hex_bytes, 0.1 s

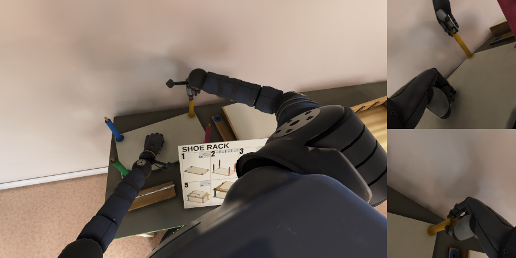R -15 598 588, -1 100 2, -14 -2 99, 16, tips 15 32 124, 21 62 125, 4 63 125, -13 57 122, -27 59 110. L -154 738 415, 7 87 49, -12 49 -86, 0, tips 21 -44 80, 17 -50 125, 6 -43 74, -10 -40 66, -22 -38 60. Base. Head -40 56. Camera 767, 0 83 56, 100 0 0

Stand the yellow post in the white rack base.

800800800800800800FCC800800800800800800800800800800800800800800800800800800800800800FFF8008008007FE7E9803800800800800800800800800800800800800800800
